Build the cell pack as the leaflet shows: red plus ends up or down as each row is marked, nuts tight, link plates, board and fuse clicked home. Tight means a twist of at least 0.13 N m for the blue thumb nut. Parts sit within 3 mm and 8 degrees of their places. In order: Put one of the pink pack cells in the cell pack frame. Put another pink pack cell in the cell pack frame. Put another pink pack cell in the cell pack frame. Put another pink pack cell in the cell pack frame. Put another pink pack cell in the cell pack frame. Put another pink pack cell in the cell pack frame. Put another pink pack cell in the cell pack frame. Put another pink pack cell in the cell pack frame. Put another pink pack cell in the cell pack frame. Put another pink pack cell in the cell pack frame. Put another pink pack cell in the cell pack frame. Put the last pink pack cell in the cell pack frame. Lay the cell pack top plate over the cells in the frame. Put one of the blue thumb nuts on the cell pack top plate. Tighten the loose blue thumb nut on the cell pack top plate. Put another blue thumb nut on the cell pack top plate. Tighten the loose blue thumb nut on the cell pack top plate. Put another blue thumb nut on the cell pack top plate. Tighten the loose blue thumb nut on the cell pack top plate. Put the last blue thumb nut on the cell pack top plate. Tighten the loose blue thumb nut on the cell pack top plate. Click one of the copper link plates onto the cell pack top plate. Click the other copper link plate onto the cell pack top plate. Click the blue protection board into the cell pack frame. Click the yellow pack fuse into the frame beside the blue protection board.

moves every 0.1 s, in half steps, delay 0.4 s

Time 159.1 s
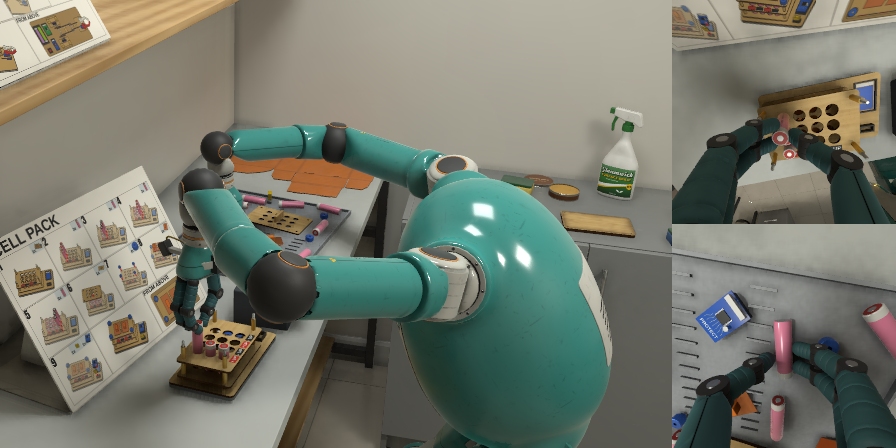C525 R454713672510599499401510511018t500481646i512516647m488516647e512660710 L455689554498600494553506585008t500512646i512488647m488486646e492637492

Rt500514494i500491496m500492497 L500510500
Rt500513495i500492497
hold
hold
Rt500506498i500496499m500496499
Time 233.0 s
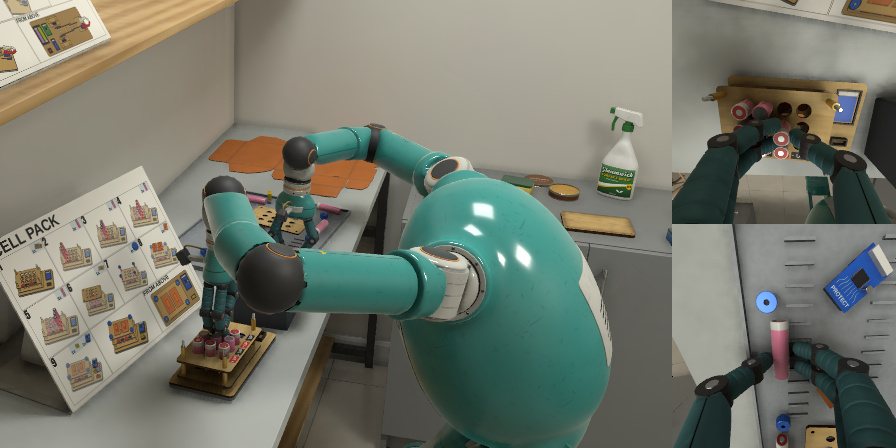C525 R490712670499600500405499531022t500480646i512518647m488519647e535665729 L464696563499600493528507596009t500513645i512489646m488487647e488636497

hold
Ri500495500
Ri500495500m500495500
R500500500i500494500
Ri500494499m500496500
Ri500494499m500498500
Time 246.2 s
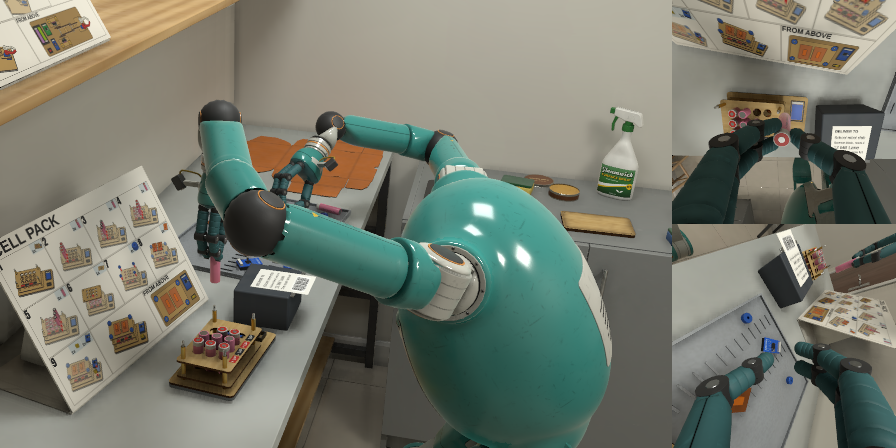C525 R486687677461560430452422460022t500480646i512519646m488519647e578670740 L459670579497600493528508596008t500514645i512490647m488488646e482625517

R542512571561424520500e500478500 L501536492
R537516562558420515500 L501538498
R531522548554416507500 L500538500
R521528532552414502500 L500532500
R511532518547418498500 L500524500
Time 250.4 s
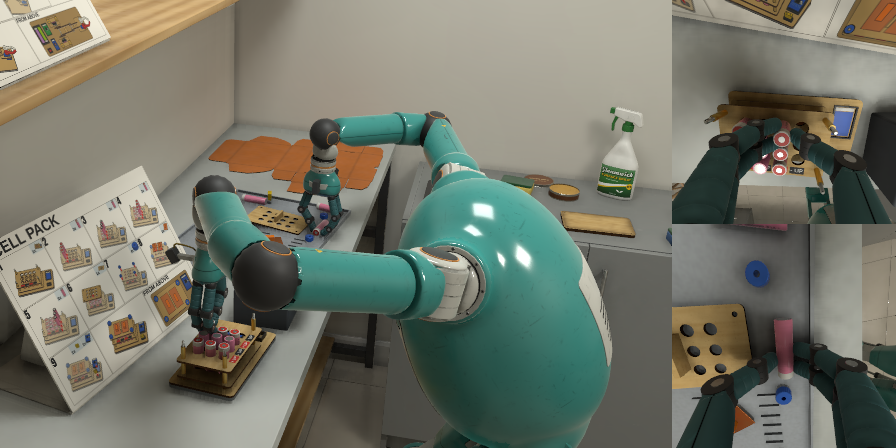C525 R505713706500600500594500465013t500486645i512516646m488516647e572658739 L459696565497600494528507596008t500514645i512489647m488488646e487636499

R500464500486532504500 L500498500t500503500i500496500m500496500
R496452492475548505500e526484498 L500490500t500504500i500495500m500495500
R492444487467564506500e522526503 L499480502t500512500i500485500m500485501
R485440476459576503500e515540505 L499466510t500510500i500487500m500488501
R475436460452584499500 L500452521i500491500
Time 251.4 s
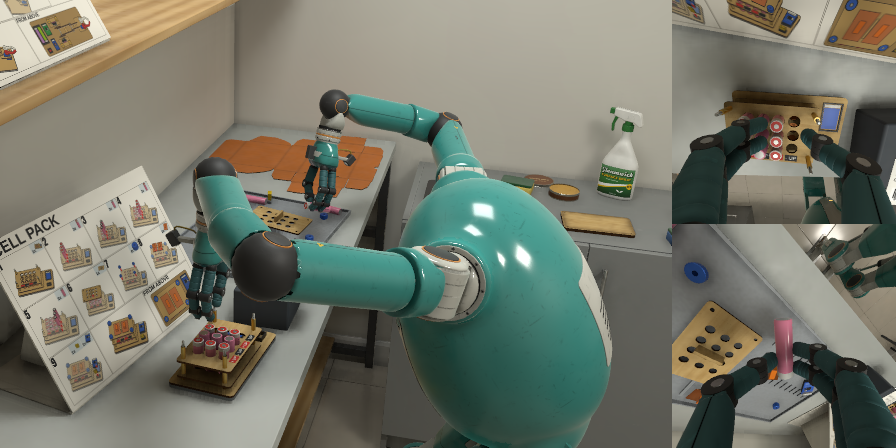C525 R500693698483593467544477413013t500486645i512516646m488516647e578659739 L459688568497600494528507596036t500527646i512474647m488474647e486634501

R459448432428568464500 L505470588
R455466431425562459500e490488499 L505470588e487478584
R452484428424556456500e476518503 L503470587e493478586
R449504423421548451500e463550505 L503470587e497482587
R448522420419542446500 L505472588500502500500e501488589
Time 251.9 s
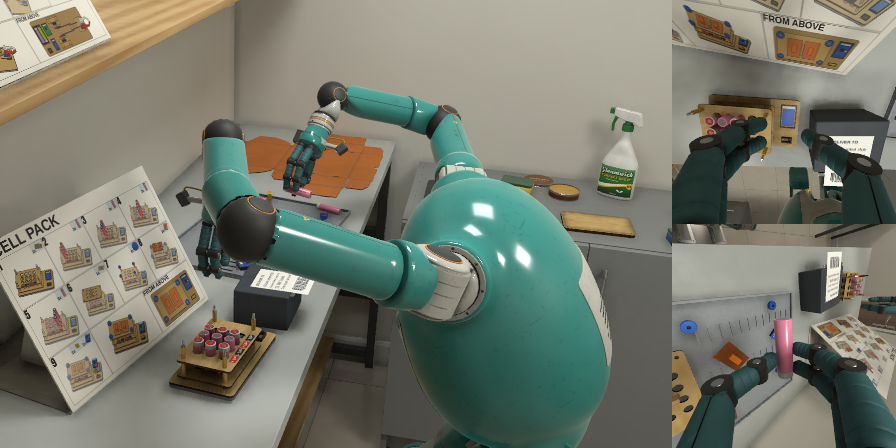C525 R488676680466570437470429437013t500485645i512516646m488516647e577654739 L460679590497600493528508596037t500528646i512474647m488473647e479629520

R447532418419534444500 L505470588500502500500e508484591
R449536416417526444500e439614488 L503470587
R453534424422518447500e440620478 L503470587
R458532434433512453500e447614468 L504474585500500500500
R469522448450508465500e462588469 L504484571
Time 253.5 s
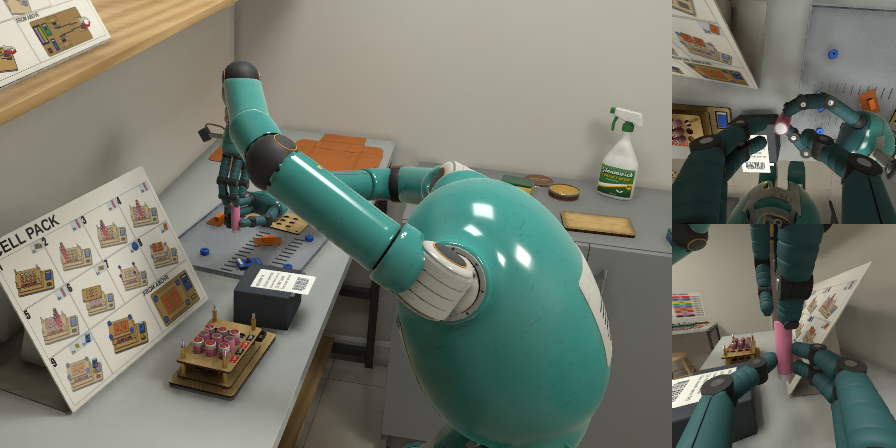C525 R463682641450500413413500550013t500485645i512516646m488516647e553692732 L462666638498600492528508595037t500528646i512474647m488473647e484623573

L498518499t500495500i500506500m500506500
L500514500t500495500i500506500m500506500
L500510500t500495500i500507500m500506500
L500506500t500495500i500507500m500506500
Lt500495500i500507499m500506500
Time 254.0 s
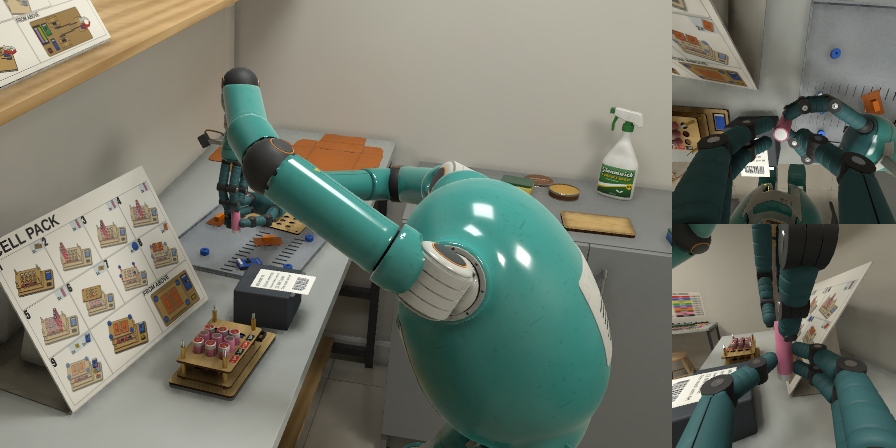C525 R463682641450500413413500550013t500485645i512516646m488516647e553692732 L462669638498600492529508595023t500521646i512481647m488480647e483624572

Lt500499500i500502499m500506500
Lt500497498i500504498m500503498
Lt500492496i500507497m500505497
Lt500489496i500508497m500506497
Lt500492497i500507498m500505498
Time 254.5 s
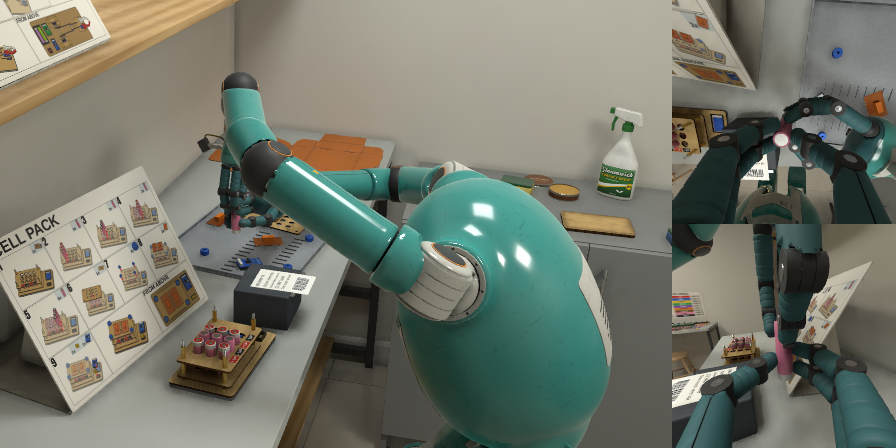C525 R463682641450500413413500550013t500485645i512516646m488516647e553692732 L462671638498600492528508595010t500515646i512488648m488488647e482625572

Rt500508497i500494498m500493497
Rt500503499i500498499m500498499 Lm500506498
Rt500499500i500501500m500501500 Li500507497
Rt500498500i500502500m500502500
Rt500497500i500503500m500503500
hold
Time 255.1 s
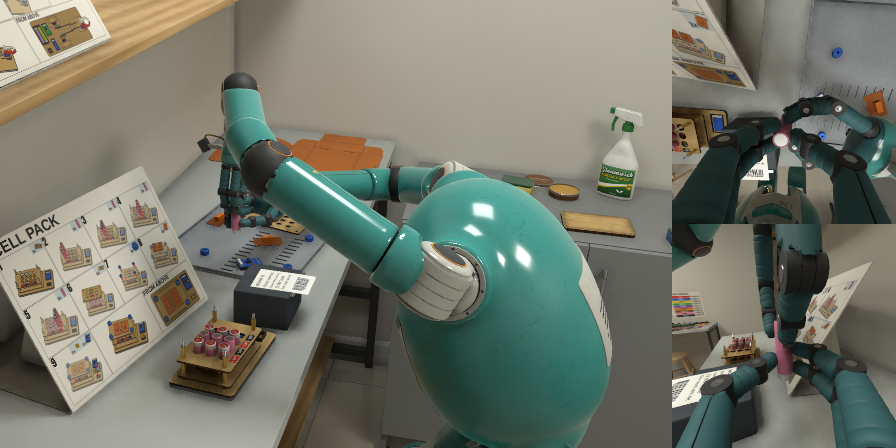C525 R463682641450500413413500550013t500485645i512516646m488516647e553692732 L462671638498600492529508595009t500514645i512489647m488488647e482626572

hold
Rt500498500i500499500
Ri500499500
hold
hold
R503500503i500501500 L497498495
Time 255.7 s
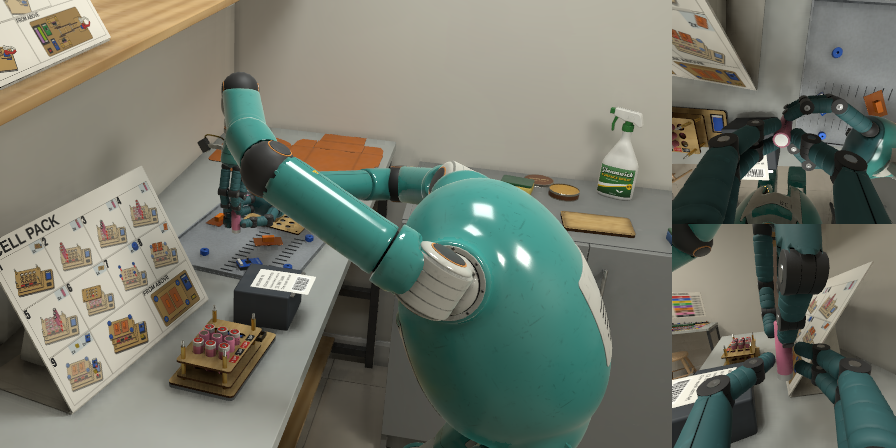C525 R463682641450500413413500550021t500481646i512519646m488519647e553692732 L462671638498600492529508595009t500514645i512489647m488488647e482626572

R505500510 L495498490
R509502524506500502500 L492498479
R510502541511500504500e527494509 L493498464
R509502564523498507500e532486512 L496496442
R504506585536496512500e530464518 L502496423
R498508604551492517500e522440522 L510498404
R494506616561490520500 L518498392
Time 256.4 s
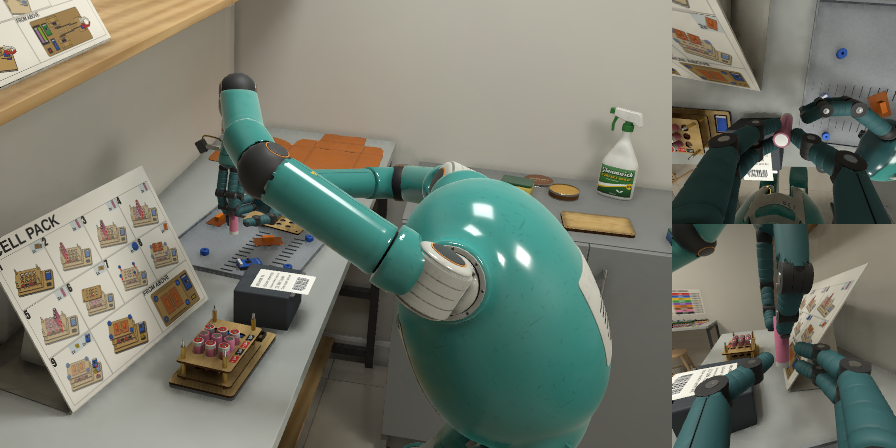C525 R464683644450502413413498550022t500480646i512519646m488519647e556691733 L460671635498600492529508595009t500514645i512489647m488488647e481625569

R492506621563486520500 L523498385t500491496i500507497m500507497
R491506625565482519500 L524498382t500490496i500508497m500508497
R488508627566476517500 L524498382e521498383
R489508625565472515500 L523498383t500490496i500509497e531498386
R489508625563468514500 L524500386
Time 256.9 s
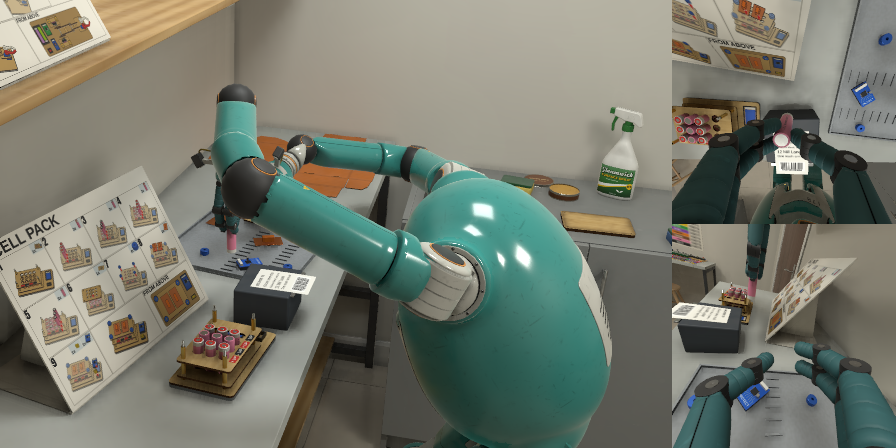C525 R465685671453532417413467536022t500480646i512519646m488519647e563680737 L463671611497600493529508595009t500514645i512489647m488488647e477624545

R489510625561466512500 L522504394
R487512624561462507500e440464483 L518510413
R487510624559460505500e435460479 L512516437
R487510624558456502500e429460473 L507526465t500491497i500507497m500507497
R488516616558454498500 L502534486t500493498i500506498m500505498
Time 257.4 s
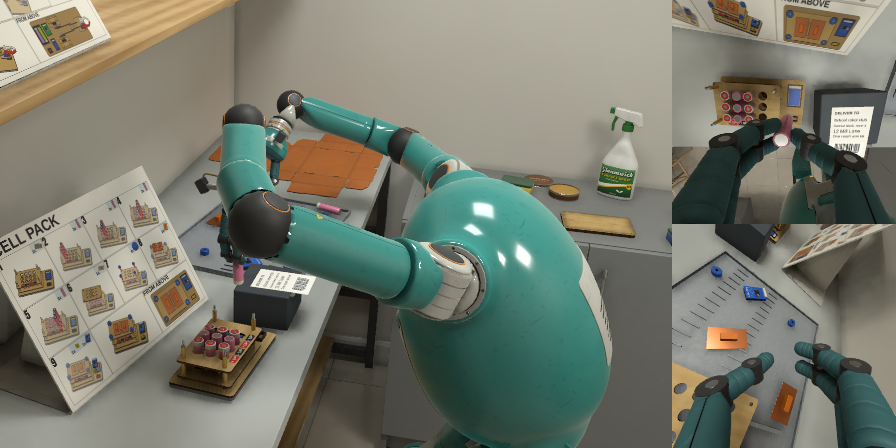C525 R463688706465569437417446487022t500480646i512519646m488520647e556669737 L470671579497600493529508596008t500514645i512489647m488489647e483624514

R487522599555452493500 L499536496
R489528574552450489500 L501536498
R491534546545454490500 L500534500t500492497
R494536523539460490500 L500530500
R495532509528472490500 L502520501
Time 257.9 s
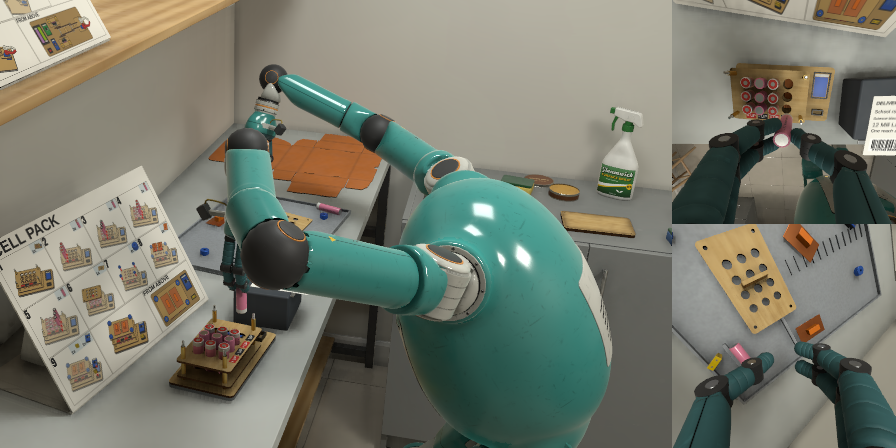C525 R461692739483594469435466432022t500480646i512519646m488520647e538660731 L472677567498600492529508595009t500515645i512489647m488489647e490629500

R496522501517482493500 L500512500
R498510499509490497500
L500502500
R500500500
hold
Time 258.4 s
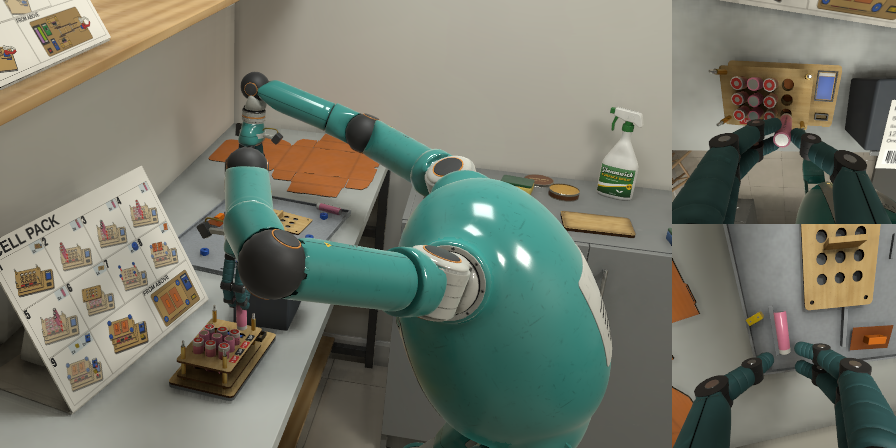C525 R460700749499600498462497407022t500480646i512519646m488520647e529658726 L472685567498600492529508595009t500515646i512489647m488489647e489632499

R501502498
R501508498
R503516499500498500500 L500500500
R503524499500496500500 L500504500
R504530499500496500500 L499506502499500502500
R503532499 L499506502
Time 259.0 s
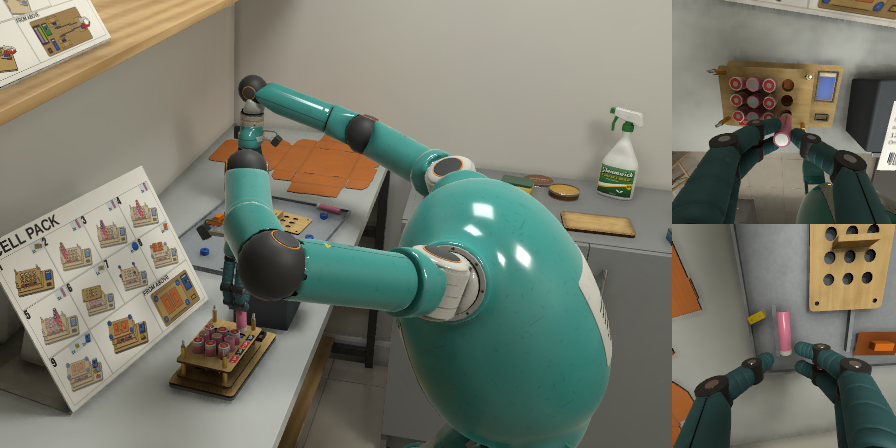C525 R460701749500600500465500406022t500480646i512519646m488520647e529659726 L472685567498600492529508595009t500515646i512489647m488489647e489632499

R501528498 L500504500497500501500
R497520495 L498504499e501492503
R497512491 L498506499e501494503
R495504488 L500506500
R496502486 L501506498
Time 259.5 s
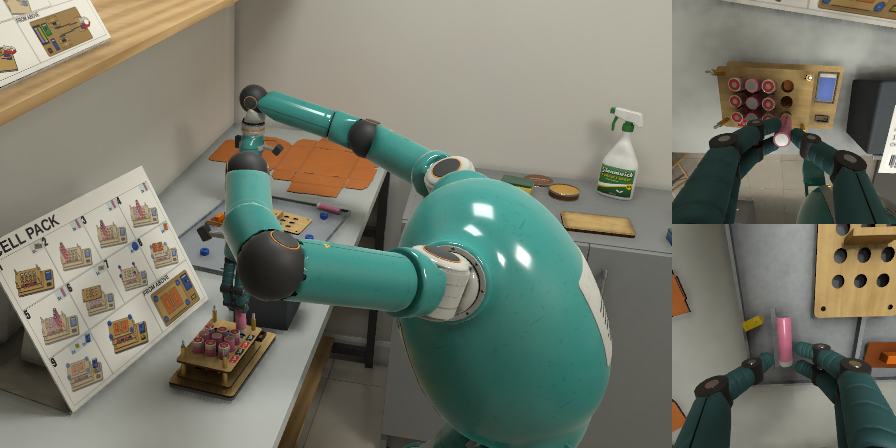C525 R461708748500600500467500405022t500480646i512519646m488520647e531662727 L472686567497600492528509595009t500515646i512489647m488489647e488632499

R496502486 L500506500
R497504491 L500506500
R498506493 L500506500
R499510496 L500506500
R498508499
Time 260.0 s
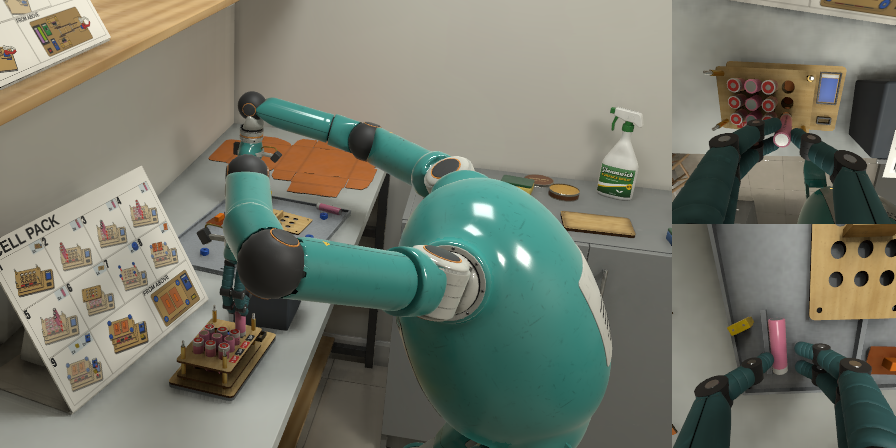C525 R460711746500600500467500405022t500480646i512519646m488520647e531664727 L472688567497600491528510595009t500515646i512489647m488489647e488632499

R500506500 L500502500
Rt500499500 L500502500
R501504503
hold
Rt500497501
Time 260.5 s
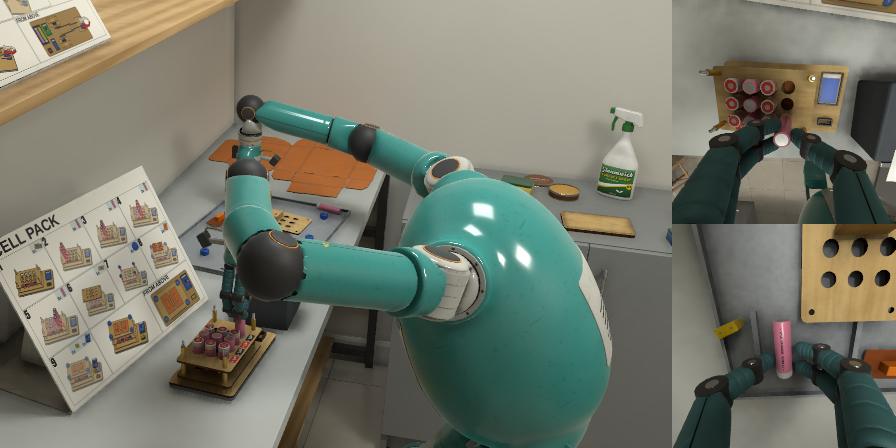C525 R460713744500600500467500405022t500481645i512519646m488520647e531665727 L472689567497600491528510595009t500515646i512489647m488489647e488632499

Rt500502501i500496500m500495500 L499502502
Rt500503501m500494500 L499508502
R500502500498498499500t500504501i500495500 L500516500
Rt500499500i500495500m500499499 L500524500
Rt500504498i500498499m500497498 L500530500
Rt500508497i500495498m500494498 L500524500
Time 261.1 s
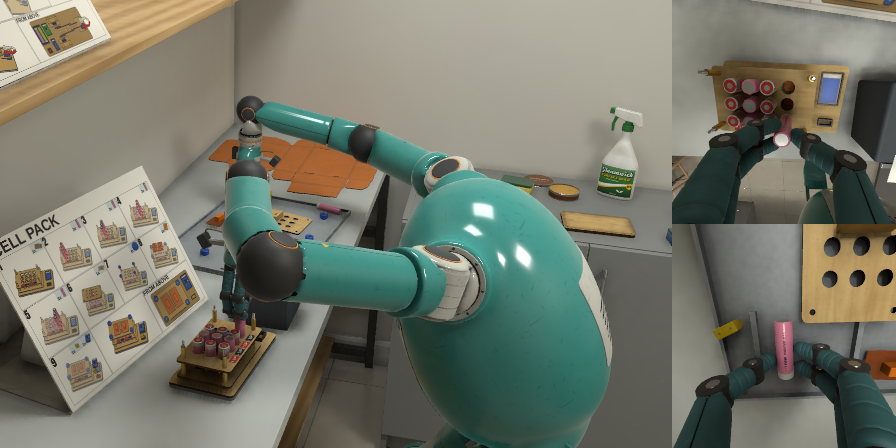C525 R460713744500600501467501405018t500483645i512518646m488518647e532665727 L472690567497600491528509595009t500515646i512489647m488489647e488633499

Rt500512495i500494497m500492497 L500514500
L500506500
Ri500493497m500491497
Ri500492497
hold
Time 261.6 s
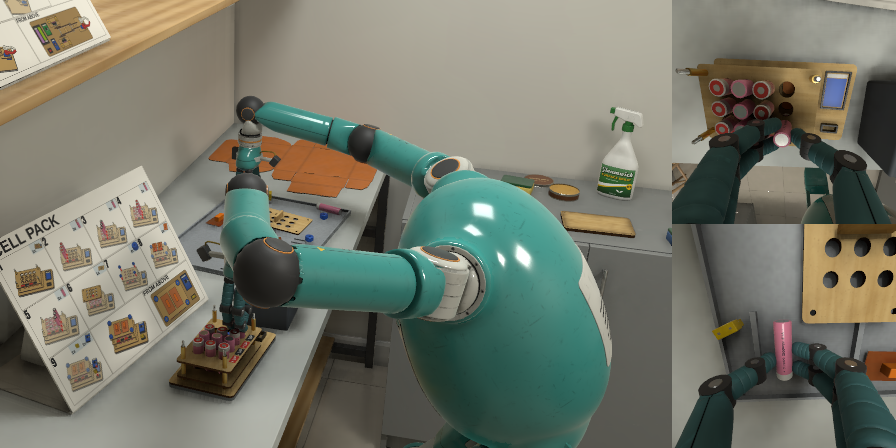C525 R460713744500600500468500405014t500484645i512516646m488515646e531665727 L472696567497600491529510595009t500515646i512489647m488489647e487635499

Lt500494497i500504498m500503499
R499496502499502502500 Lt500498499i500501499m500501499
R499488502497504501500 Lt500501500i500499500m500499500
R500476500491512503500 Lt500502500i500498500m500498500
R501464498480522508500 L500498500t500503500i500497500m500496500
R504454493467538512500 L500490500t500504500i500495500m500495500
R504450480454550512500 L499478502t500512500i500484500m500485501
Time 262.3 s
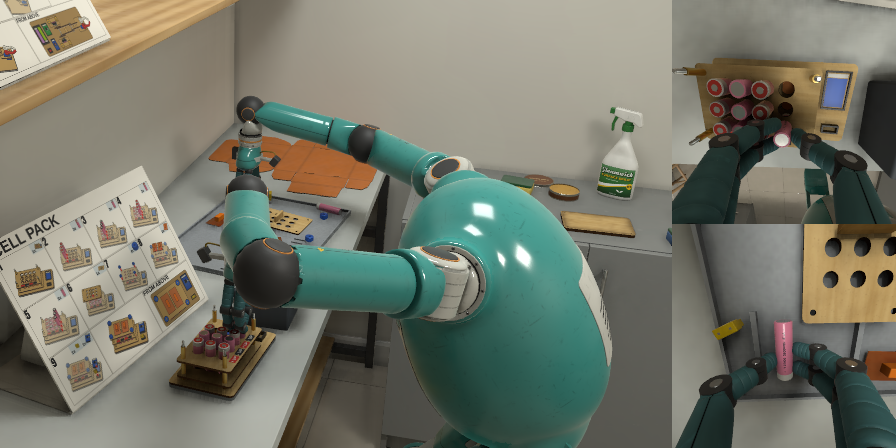C525 R460713744500600500468500405013t500485645i512516646m488515646e531665727 L472697567497600491528510595009t500515645i512489647m488489646e487635499

R506454462444556509500e534498519 L499462508t500509500i500486500
R506460443437560507500 L498452520i500490500m500490500
R507464427430558501500 L495454541
R506470416428556495500 L492462558m500499500e476476555
R506474411424550488500 L490468568
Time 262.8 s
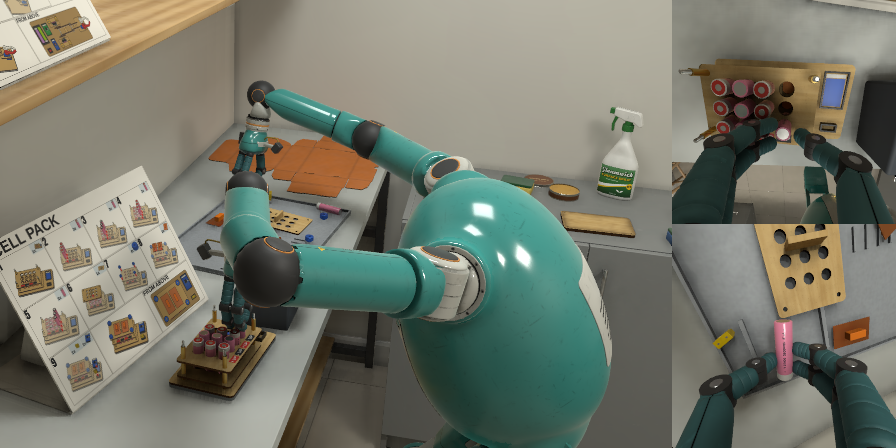C525 R460703742489597478444475421013t500485645i512516646m488515646e534663729 L472694567497600491528509595021t500521646i512483647m488483646e487635499

R507474408421544485500 L491472573
R507476408418538482500 L490474575
R507474408417532477500 L489472574
R506476405418524475500e537574497 L488472576502500501500
R504478403420518474500e525608481 L490474577e491484573
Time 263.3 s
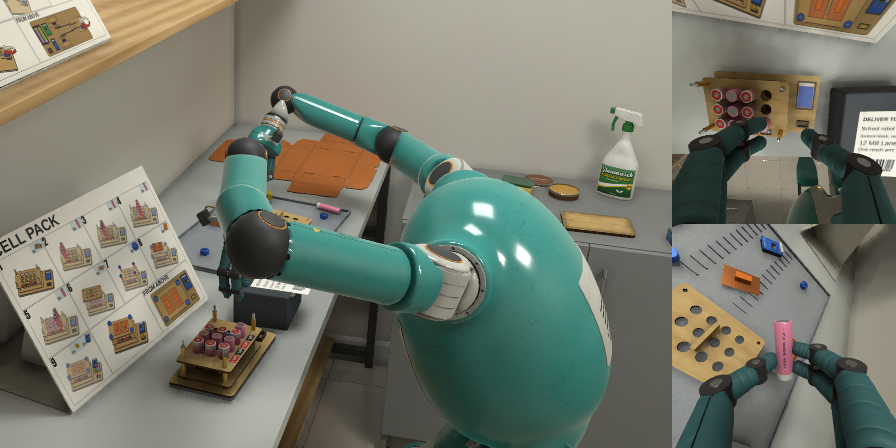C525 R460693721465569437417446487013t500485645i512516646m488515646e550669735 L470683579497600491529510595037t500527646i512473647m488473647e483629511

R505482401432512478500e516612470 L490474575e495482574
R505484394447508483500e507598465 L490472575e499484575
R505490386466504489500 L490474575e501490574
R505496380483500494500 L489474574503500499500e504492577
R505498375 L489472574e510488579
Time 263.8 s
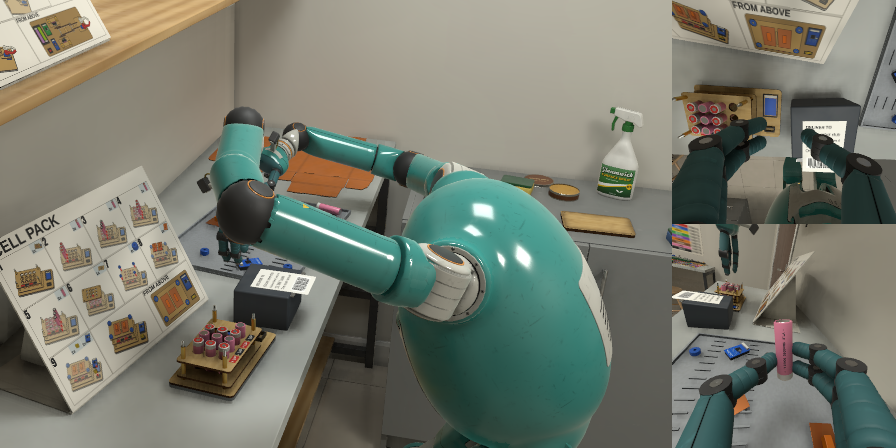C525 R461685695453521414412479543013t500485645i512516646m488515646e561687735 L467676599497600491528509595037t500527646i512473647m488473647e478626531

R505502375497500501500 L490476575
R505500386 L490474575
R504502403 L490476570
R501502431 L492488558
R502502456 L495502542
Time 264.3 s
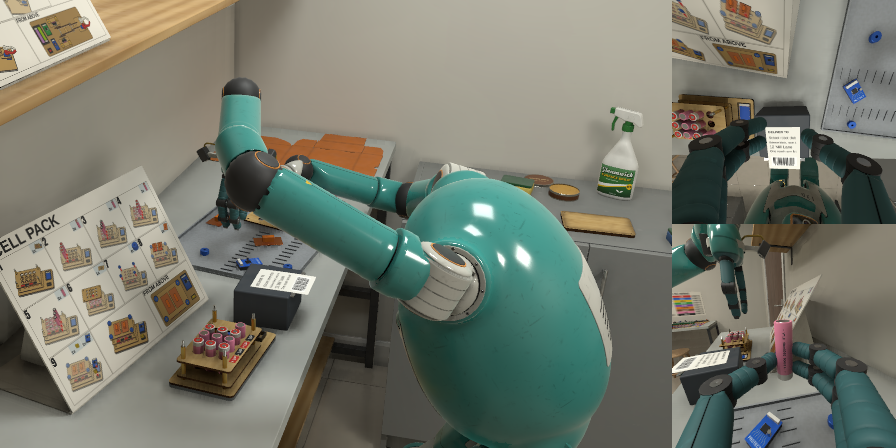C525 R462682664450501413413500550013t500485645i512516646m488515646e561702729 L464668620498600492528508596037t500527646i512473647m488473647e478622552

R500502479 L497510522
L499512508
hold
hold
L498500499
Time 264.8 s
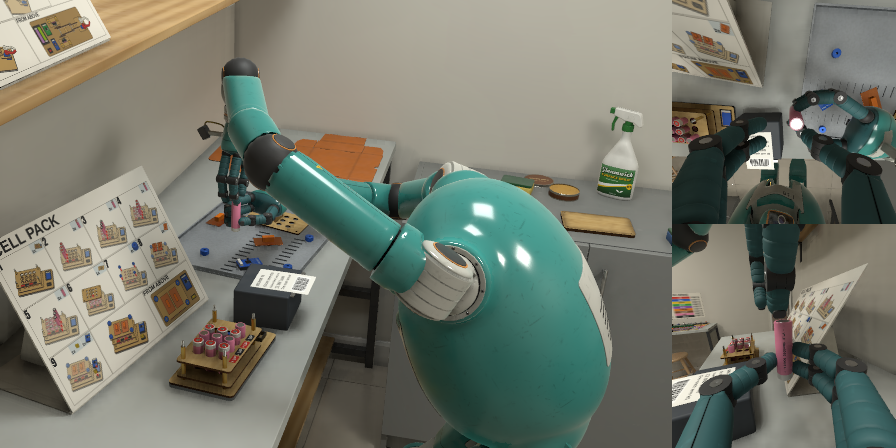C525 R462682641450500413413500550013t500485645i512516646m488515646e554701727 L462664637498600492528508596037t500527646i512473647m488473647e484622572

hold
hold
hold
L501504503t500494500i500506500m500506500
L501510504
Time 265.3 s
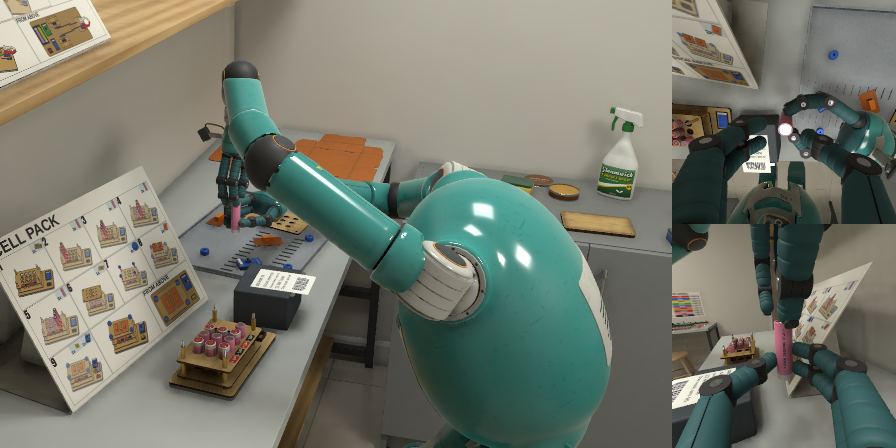C525 R462682640450500413413500550013t500485645i512516646m488515646e553701727 L462666638497600492528508596037t500527646i512473647m488473647e484623572

L501516504i500506500m500506500
L501518504t500494500i500506500m500506500
L501516503t500495500i500506500m500506500
L500512500t500495500i500506500m500506500
L500508500t500495500i500506500m500506500
L500504500t500495500i500506500m500506500
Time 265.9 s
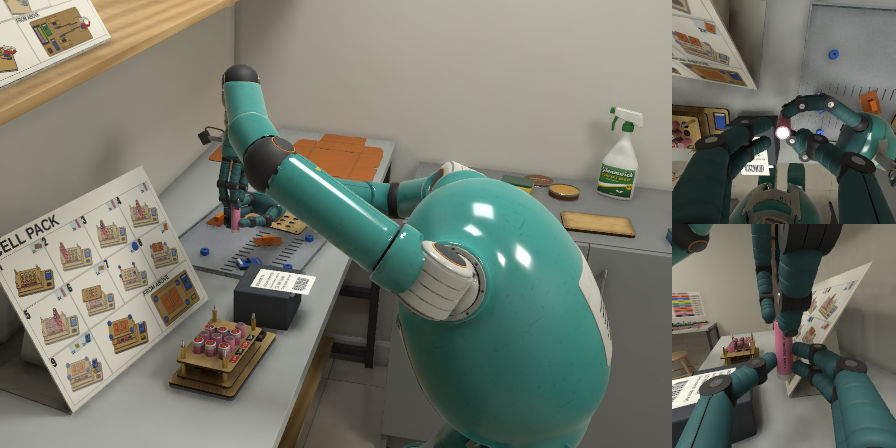C525 R462682640450500413413500550013t500485645i512516646m488515646e553701727 L462668639497600492528508596026t500522646i512479647m488479647e483624573

L500502500t500495500i500506500m500506500
Lt500499499i500502499m500502499
Lt500495498i500504498m500504498
Lt500491495i500507496m500507496
Lt500488495i500509496m500509496
